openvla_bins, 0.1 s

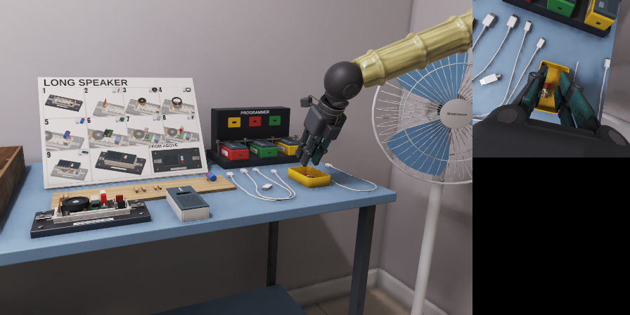R 194 -7 975, -21 72 66, 92 -8 38, 24. Camera 302, 2 -97 -24

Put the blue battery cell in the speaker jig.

116 124 126 128 128 128 54
